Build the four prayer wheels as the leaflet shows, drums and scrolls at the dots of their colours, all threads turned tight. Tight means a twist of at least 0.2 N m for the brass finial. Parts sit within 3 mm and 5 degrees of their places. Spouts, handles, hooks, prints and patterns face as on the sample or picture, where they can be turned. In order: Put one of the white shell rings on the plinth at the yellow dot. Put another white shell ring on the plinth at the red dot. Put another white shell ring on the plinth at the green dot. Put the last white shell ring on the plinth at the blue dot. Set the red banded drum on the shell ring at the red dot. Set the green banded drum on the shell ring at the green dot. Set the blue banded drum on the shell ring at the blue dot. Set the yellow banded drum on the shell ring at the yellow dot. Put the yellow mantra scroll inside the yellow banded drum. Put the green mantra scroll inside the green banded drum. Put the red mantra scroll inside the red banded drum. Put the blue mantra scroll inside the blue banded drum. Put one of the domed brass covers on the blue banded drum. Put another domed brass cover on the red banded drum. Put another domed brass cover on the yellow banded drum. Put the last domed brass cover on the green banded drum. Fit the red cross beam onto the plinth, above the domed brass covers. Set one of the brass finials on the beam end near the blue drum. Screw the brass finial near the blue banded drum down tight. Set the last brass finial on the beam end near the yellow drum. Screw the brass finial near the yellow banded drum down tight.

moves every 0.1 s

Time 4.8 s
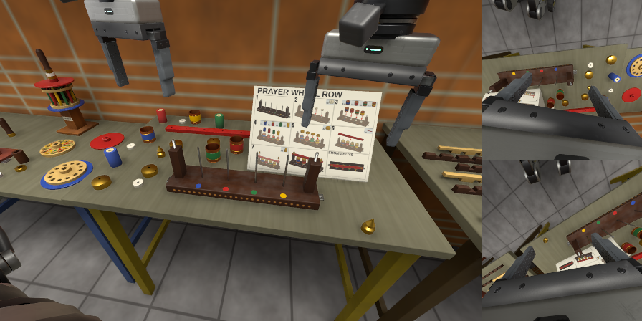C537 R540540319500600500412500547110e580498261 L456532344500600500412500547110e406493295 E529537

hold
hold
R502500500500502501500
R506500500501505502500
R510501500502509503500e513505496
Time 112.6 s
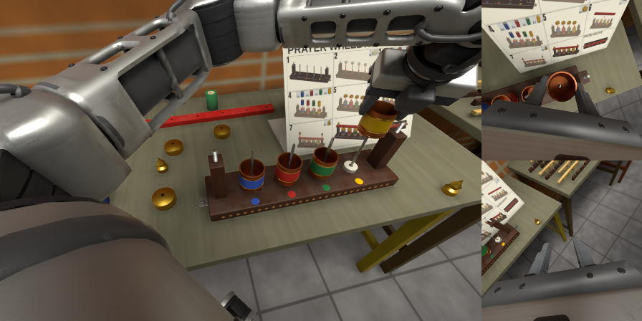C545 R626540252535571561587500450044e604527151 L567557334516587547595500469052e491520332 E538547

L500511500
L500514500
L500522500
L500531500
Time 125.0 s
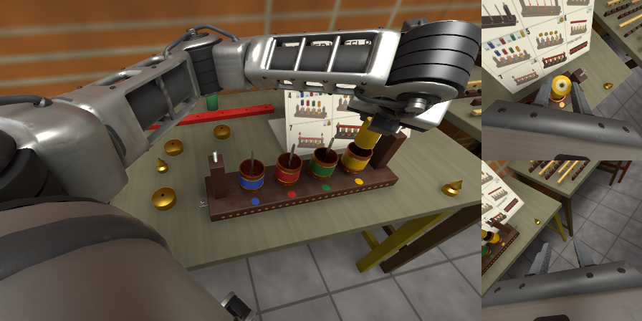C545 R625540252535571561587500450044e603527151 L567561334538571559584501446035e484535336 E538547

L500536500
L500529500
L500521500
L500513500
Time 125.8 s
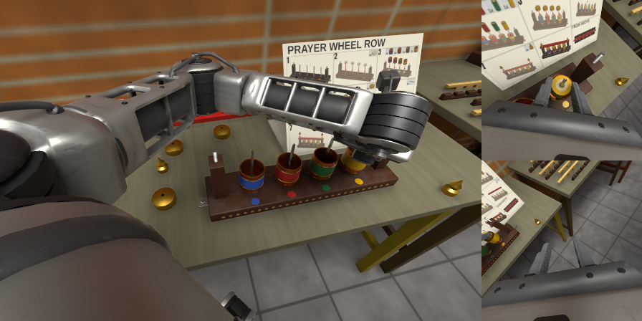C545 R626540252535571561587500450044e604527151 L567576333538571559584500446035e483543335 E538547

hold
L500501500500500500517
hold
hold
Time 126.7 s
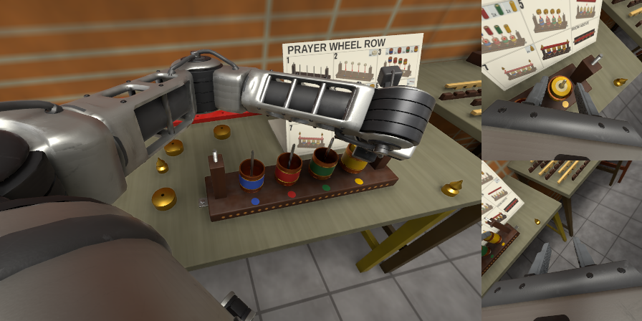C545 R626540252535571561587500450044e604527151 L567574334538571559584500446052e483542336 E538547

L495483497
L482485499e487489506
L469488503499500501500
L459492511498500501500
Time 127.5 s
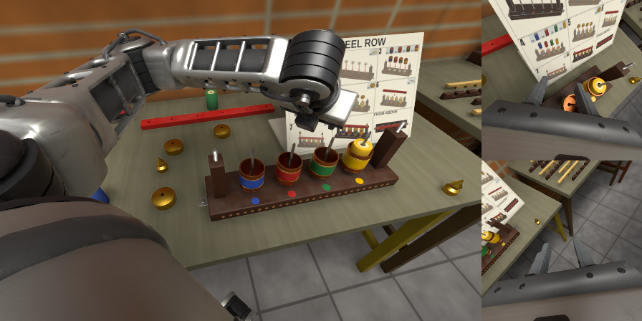C545 R626539252535571561587500450044e604527151 L539565343538574556583500444052e453537340 E538547

L456504529497501502503
L458504530497501503500
L458505530497501503500e452491484
L459506532497501502500
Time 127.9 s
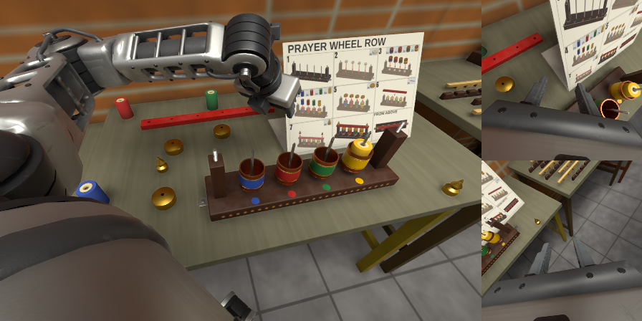C545 R626539252535571561587500450044e604527151 L520567356536578551582500443055e429535335 E538547

L459506533497501502500
L460507533496501503500
L461507534496502503500
L463507535497502502500
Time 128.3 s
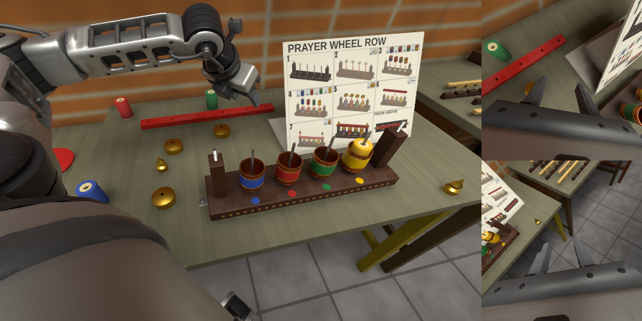C545 R626539252535571561587500450044e604527151 L503570371534582546581500441055e415532327 E538547

L463507536497501502500
L465508538498501502500
L467509539498501502500
L469509540498501502500
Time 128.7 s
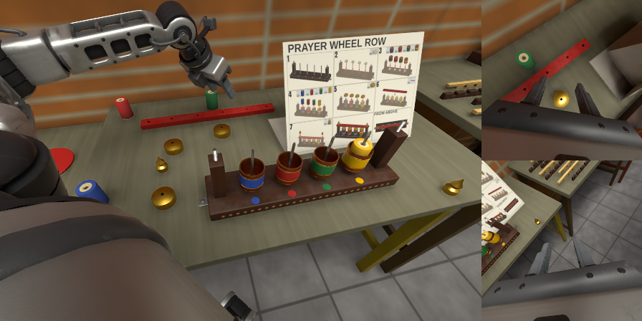C545 R625539252535571561587500450044e604527151 L487574388533585542580499440055e410532323 E538547

L472509542498501502500
L478510542498501502500e514502511
L485510539e518503513
L493506528500500501500e516503511
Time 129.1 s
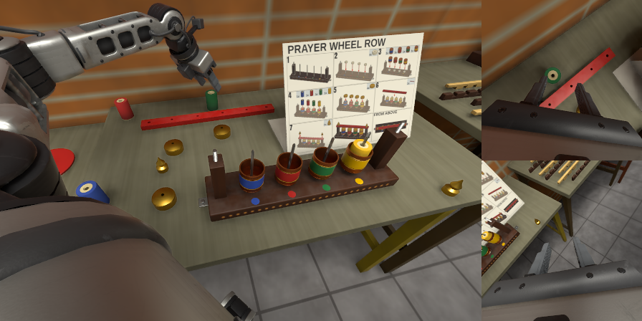C545 R626539252535571561587500450044e604527151 L477578406532587539579499438055e416533327 E538547

L498504516e511501508
L501501508e506500504
L500500504e503501502
hold
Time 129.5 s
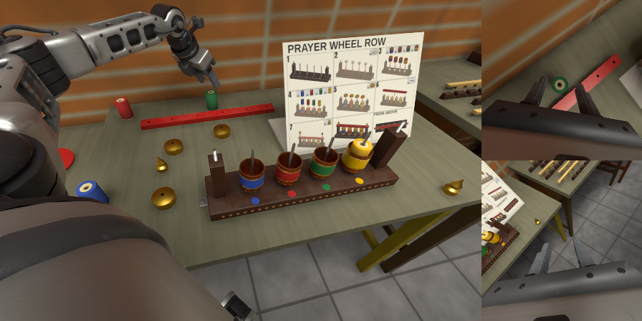C545 R625539252535571561587500450044e604527151 L477579411531587539579500439055e419534330 E538547

L500501500
hold
hold
hold
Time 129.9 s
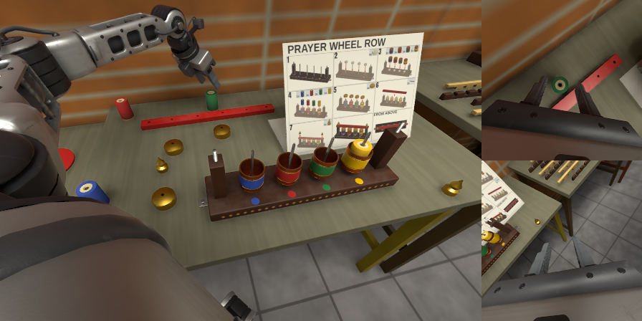C545 R625539252535571561587500450044e604527151 L477579411531587539579500439055e419534330 E538547

L501506500
L501512501
L501515501
L501515500
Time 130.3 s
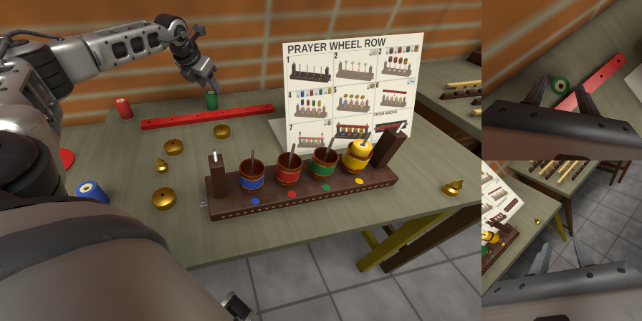C545 R625539252535571561587500450044e604527151 L477584411531587539579500439055e419535330 E538547

L500512500
L499509500
hold
L500501500
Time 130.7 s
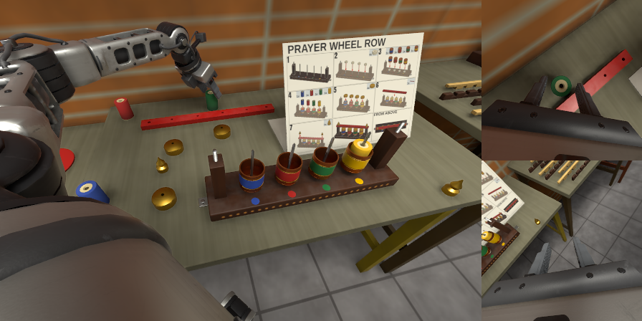C545 R626539252535571561587500450044e604527151 L477588411531587539579500439055e419536330 E538547

L500500500500500500496
hold
L500500500500500500496
hold
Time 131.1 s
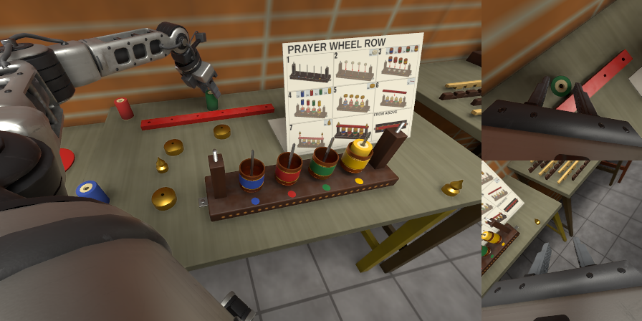C545 R626539252535571561587500450044e604527151 L477588411531587539579500439047e419536330 E538547

L500500500500500500496
hold
L500500500500500500496
hold
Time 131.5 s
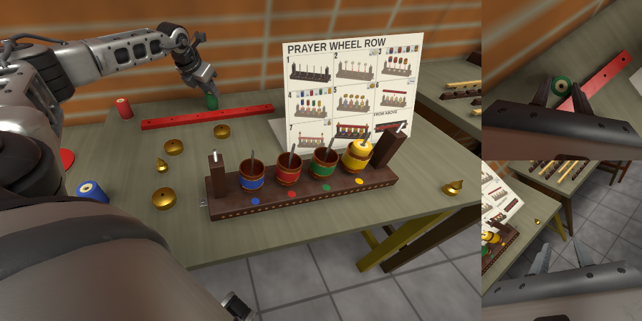C545 R626539252535571561587500450044e604527151 L477588411531587539579500439039e419536330 E538547

L500500500500500500496
hold
L500500500500500500496
hold
L500500500500500500496
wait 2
L500493500
L501486499
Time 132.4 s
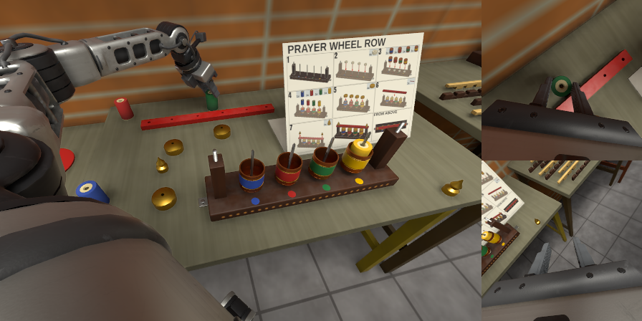C545 R625539252535571561587500450044e604527151 L477587411531587539579500439038e419536330 E538547

L506479493
L513476485
L522474475
L528474468
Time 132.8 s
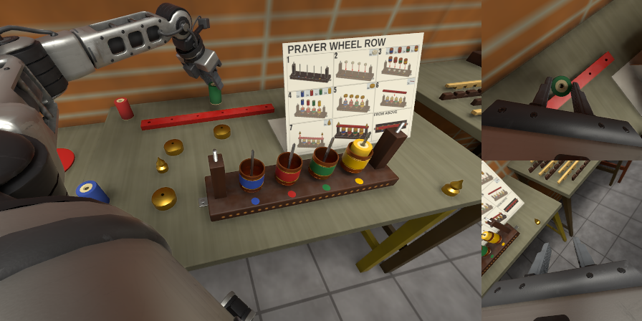C545 R625539252535571561587500450044e604527151 L483576404531587539579500439038e418533329 E538547

L531476465500501500500
L532478464
L533480463
L533481462
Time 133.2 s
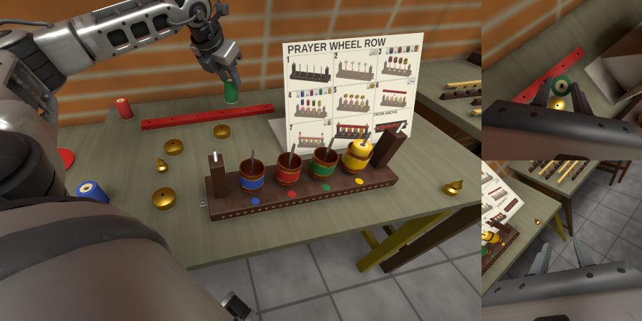C545 R626539252535571561587500450044e604527151 L497566388531586539578500438038e419532330 E538547

L534482462500501500500
L534483462e516493510
L533484462499501500500e519494510
L533484462e524496512
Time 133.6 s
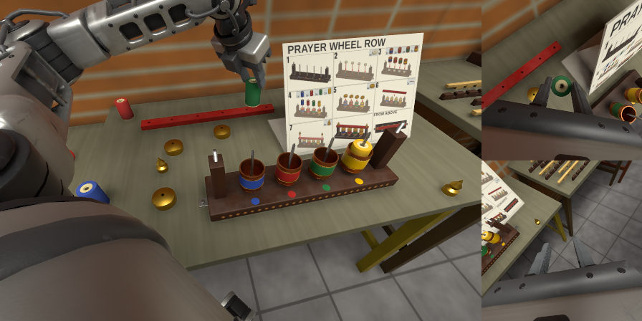C545 R625540252535571561587500450044e604527151 L511559371531586539578500437038e426530334 E538547

L534485462500501500500e528496512
L534486461500501500500e533495512
L534487461e536494511
L535488461500501500500e539490509
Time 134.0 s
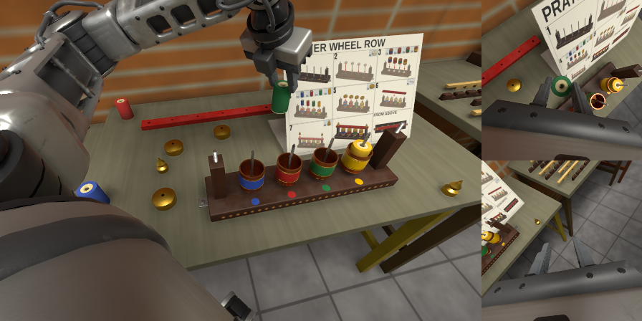C545 R626540252535571561587500450044e604527151 L526553354532587539577500437038e440528339 E538547

L535489461
L534490461499501500500
L532493463499501499500
L529497466
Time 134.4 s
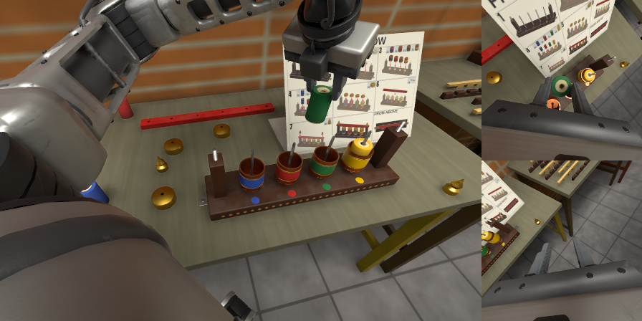C545 R625539252535571561587500450044e604527151 L541548337532587538577500436038e459523341 E538547

L521500476
L512502487
L505502495
L502501498
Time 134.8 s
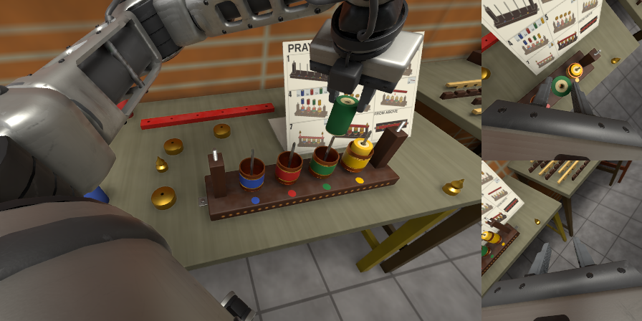C545 R625539252535571561587500450044e604527151 L547548330533587538576500436038e467522340 E538547

L501501499
hold
hold
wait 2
L500503499
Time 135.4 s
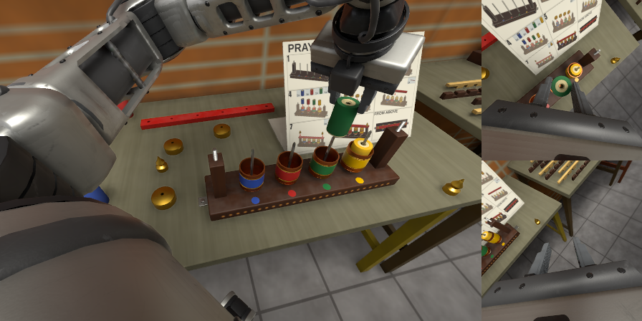C545 R625539252535571561587500450044e604527151 L547548329533587538576499435038e468522340 E538547

L499506499
L499509499
L500510500
L500511500
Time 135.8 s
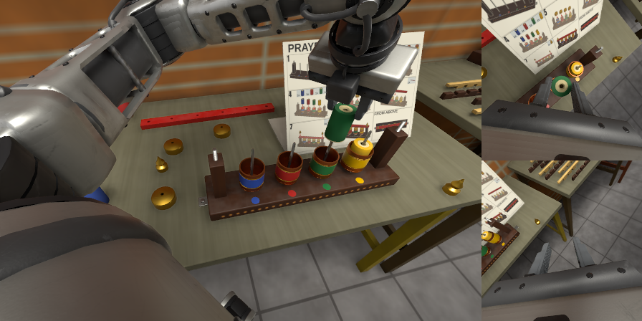C545 R626539252535571561587500450044e604527151 L547552329533587538576499435038e467524340 E538547

L500514500
L500522500
L500530500
L500535500
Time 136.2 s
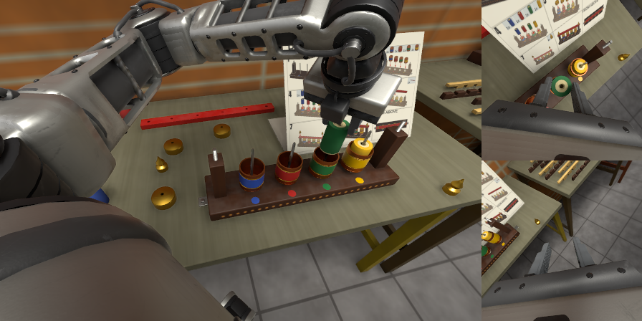C545 R625539252535571561587500450044e604527151 L547561329533587538576499436038e466529340 E538547

L500535500
L500528500
L500520500
L500513500
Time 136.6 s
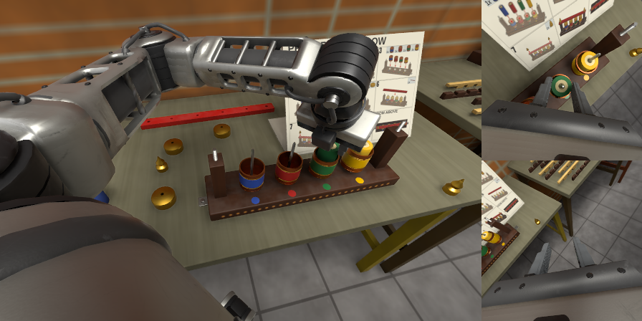C545 R625539252535571561587500450044e604527151 L547574329533587538576499435038e465535340 E538547

L500508500
hold
hold
hold
L499500500500500501514
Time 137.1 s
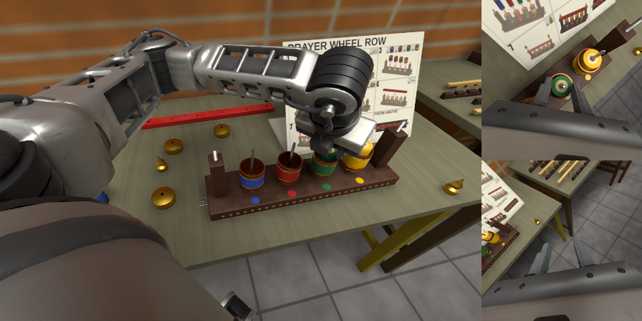C545 R625539252535571561587500450044e604527151 L547576329533587538576499435038e465536340 E538547

hold
L500500500500500500500
hold
L500497500
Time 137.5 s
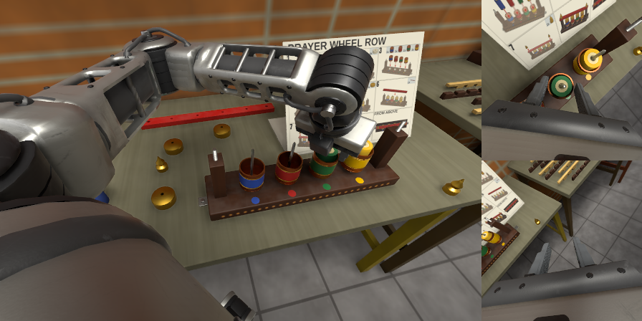C545 R625539252535571561587500450044e604527151 L547576329532587538576500435052e465536340 E538547

L500490500
L498481501
L494473503e495485501
L484472508e482483502
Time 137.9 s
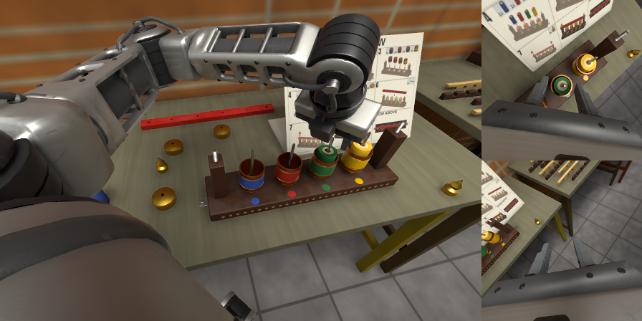C545 R626539252535571561587500450044e604527151 L545567330532587538576500435052e464533341 E538547

L469478515
L458486521499500501500
L453491523498500502500
L452496523498500502500
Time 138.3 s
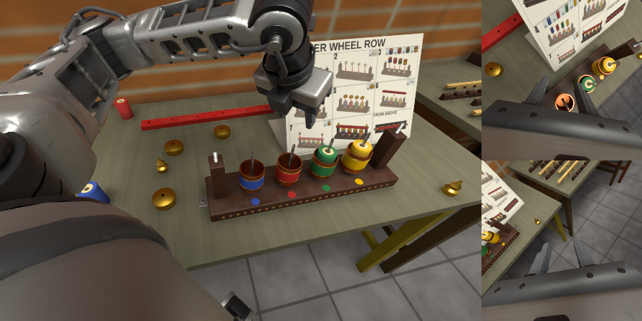C545 R626540252535571561587500450044e603527151 L526562339531588536576500435052e445530340 E538547

L452499524498499502500
L451501524498499502500
L451503523498499502500
L451503523498500502503
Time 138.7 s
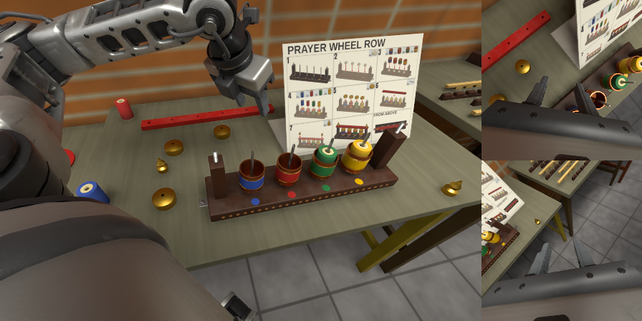C545 R626540252535571561587500450044e603527151 L505562350529590534577500436052e422530331 E538547

L452504524497500502500
L452505524497499503500
L451506523498499503500
L452506523498499502500
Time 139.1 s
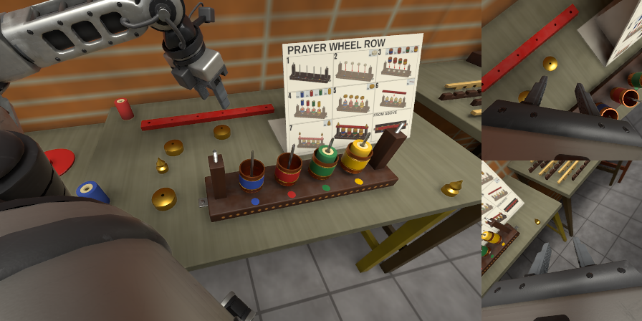C545 R625540252535571561587500450044e603527151 L483565360525592531577500437055e405529319 E538547

L452507523497499502500
L452507523497500503500e482498479
L451508523498500503500e486500483
L451508523498499502503
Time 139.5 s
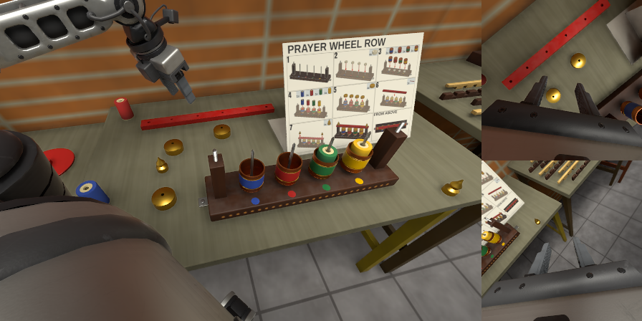C545 R625539252535571561587500450044e604527151 L462567371522594527578500437055e397527309 E538547

L452508523498499502500
L452509523498500503500
L452509523498500503500
L452510523498499502500
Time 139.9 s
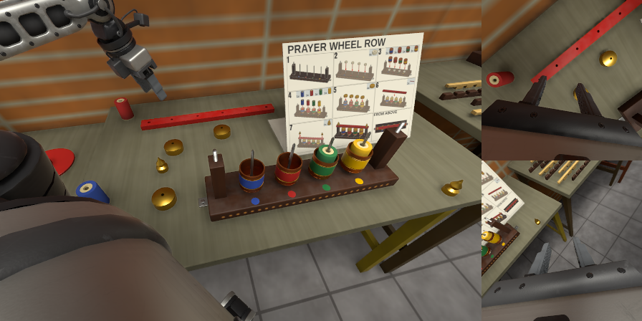C545 R625539252535571561587500450044e604527151 L441571381519595524578500438058e395526306 E538547

L453510523498499502500
L453510523498500502500
L453511523498500502500
L454511522
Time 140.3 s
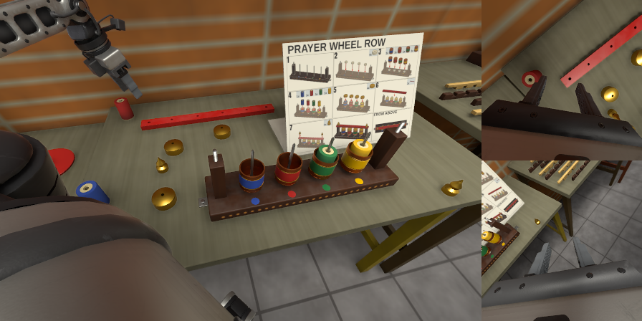C545 R625539252535571561587500450044e604527151 L420576391517596521579499438058e397527308 E538547

L458511521
L466509516500500501500
L478506510
L489503506
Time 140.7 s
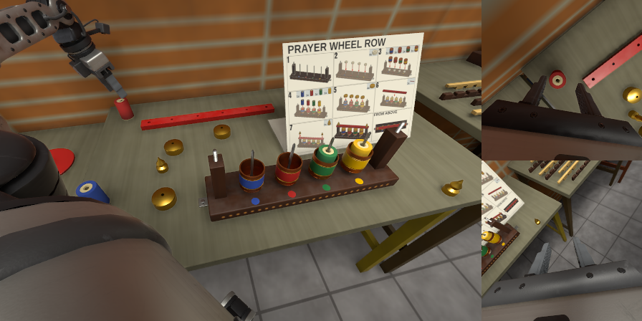C545 R626539252535571561587500450044e604527151 L407579397516597520579500438058e400528313 E538547

L495502504
hold
hold
hold
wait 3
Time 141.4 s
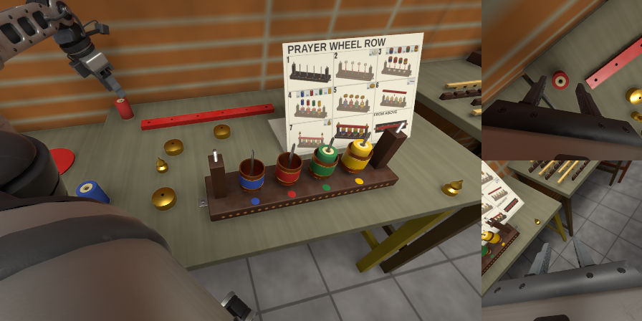C545 R626539252535571561587500450044e604527151 L407580398516597521579500438058e401528314 E538547

L500506501
L500512501500499500500
L500515501
L500515500
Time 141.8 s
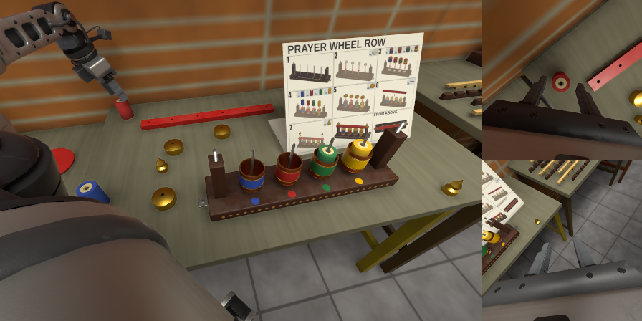C545 R625539252535571561587500450044e604527151 L407584398516597521579500439058e401529315 E538547

L500513500
L500509500
hold
L500501500
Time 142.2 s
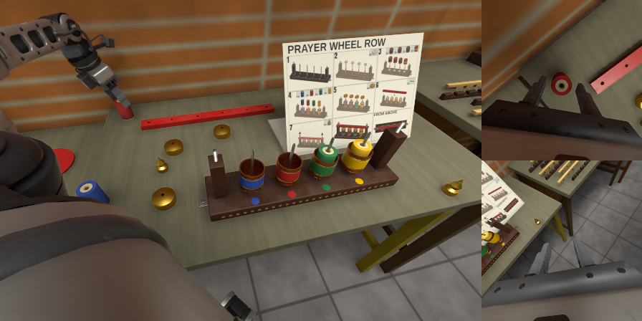C545 R625539252535571561587500450044e604527151 L407588398516597521579500439058e402529315 E538547

L500500500500500500496
hold
L500500500500500500496
hold
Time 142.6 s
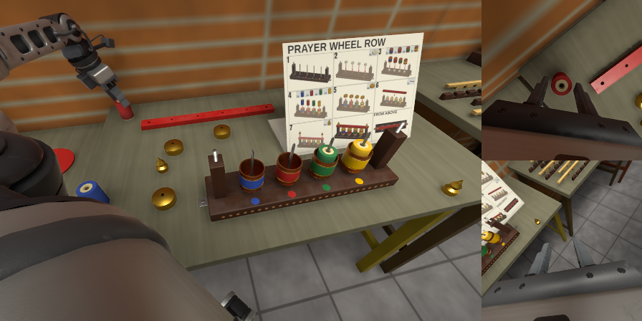C545 R625539252535571561587500450044e604527151 L407588398516597521579500439050e402529315 E538547

L500500500500500500496
hold
L500500500500500500496
hold
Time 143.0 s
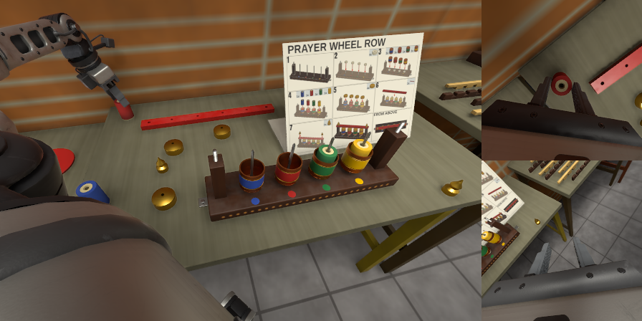C545 R626540252535571561587500450044e604527151 L407588398516597521579500439042e402529315 E538547

L500500500500500500496
hold
L500500500500500500496
hold
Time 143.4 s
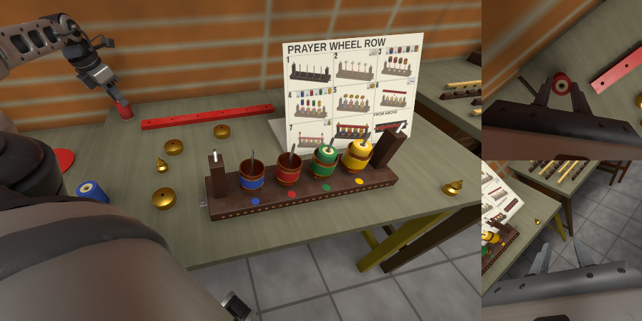C545 R625540252535571561587500450044e604527151 L407588398516597521579500439035e402529315 E538547

L500500500500500500496
hold
L500500500500500500496
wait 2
L500494501
L501487500
L508481495
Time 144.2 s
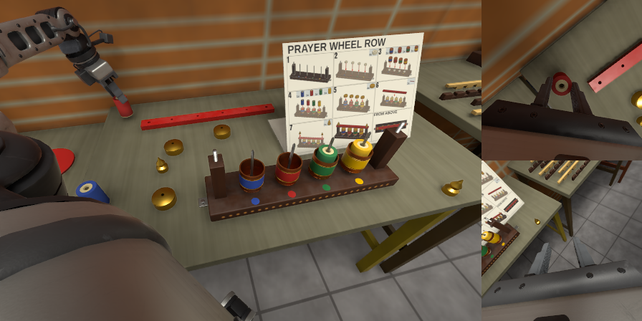C545 R626539252535571561587500450044e604527151 L407584398516597521579500439035e402529315 E538547

L516479490
L527478483500501500500
Re500499500 L536478478500502500500e489498485
L541479476500503500500
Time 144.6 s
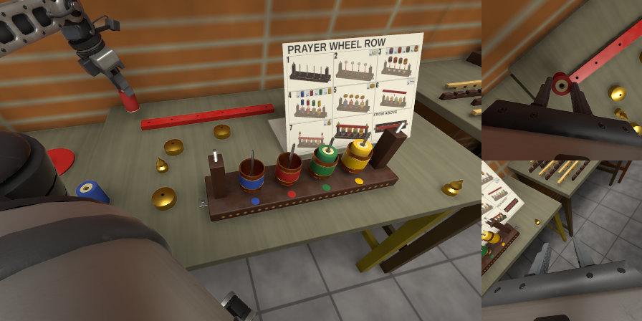C545 R625539252535571561587500450044e604527151 L420575390516596521578501437035e397527309 E538547

L542482475499503499500
L543484474499503499500
L543484474499504500500
L543485474499504500500
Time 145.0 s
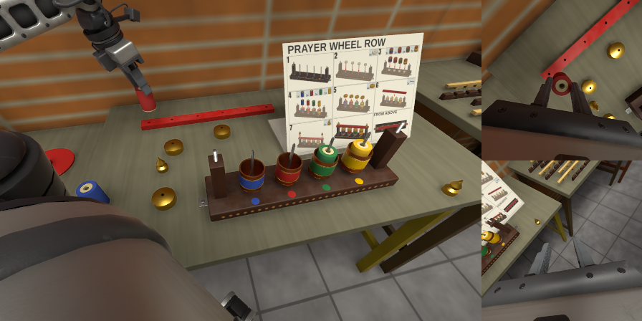C545 R626540252535571561587500450044e604527151 L439567379517597520575501433035e395526306 E538547

L544486474500504499500
L544486474500504499500
L544486474499504500500
L544487474499504500500
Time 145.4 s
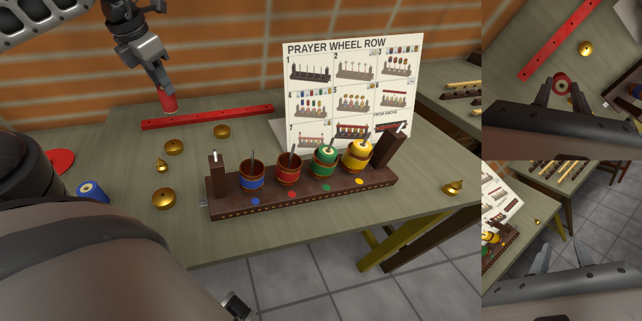C545 R626540252535571561587500450044e604527151 L458561367518597518571500429035e397526308 E538547

L544488473500504499500
L544488473500504499500
L544488474500505500500
L544489474499505500500
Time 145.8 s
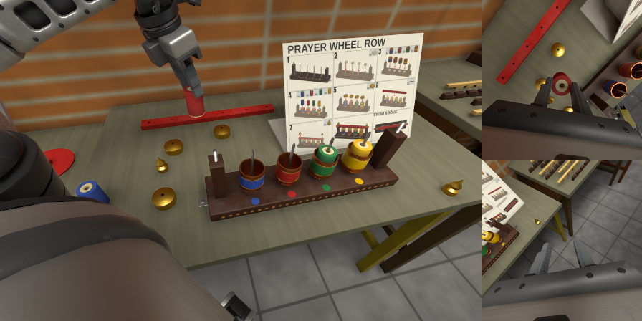C545 R626540252535571561587500450044e604527151 L477556355519597517566501425035e403528317 E538547

L544490474499504500500e527500526
Re501501501 L545490474500504500500e531497526
L545490473500504500500
L544491473500503500500
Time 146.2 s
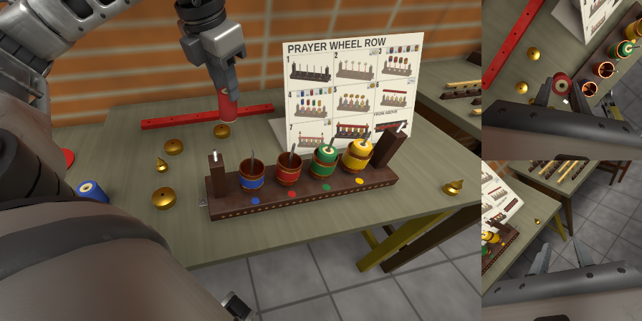C545 R626539252535571561587500450044e604527151 L497551343520597516561501421035e417527329 E538547

L544492473500503499500
L544493473500503499500
L545494473499503500500
L542497475499502500500
